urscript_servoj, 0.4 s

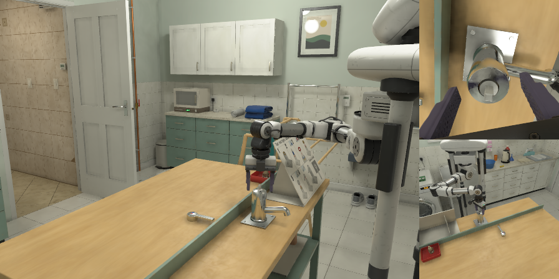R joints 44 87 -85 128 -89 95 -50, 592 132 955, 0 0 -100, -71 -71 0, 74. Torso joints 680. Base. Camera -261 1020 1407, 78 -59 -21, -61 -80 0
servoj([0.7601, 1.5174, -1.4916, 2.2418, -1.5586, 1.6648, -0.8751])
rq_move(82)
set_torso([0.680])
set_base([0.000, 0.000, 0.0000])

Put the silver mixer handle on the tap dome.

servoj([0.6023, 1.5747, -1.4174, 2.0628, -1.4915, 1.7024, -1.1348])
rq_move(110)
